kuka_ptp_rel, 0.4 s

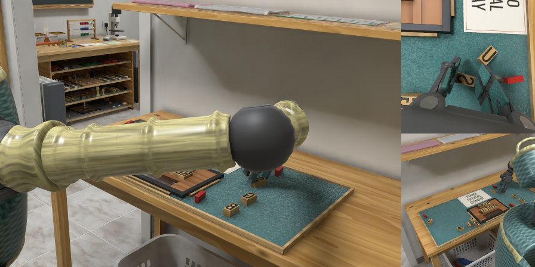R joints 115 59 57 96 -58 -62 -53, 782 -334 51, 8 41 -91, 98 -19 0, 41. Torso joints 502. Camera -206 -1054 601, 67 66 -34, 71 -70 4

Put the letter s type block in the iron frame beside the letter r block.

PTP_REL {A1 1.71, A2 -0.05, A3 0.12, A4 -0.04, A5 0.71, A6 -1.51, A7 0.44}
GRIP(31.0)
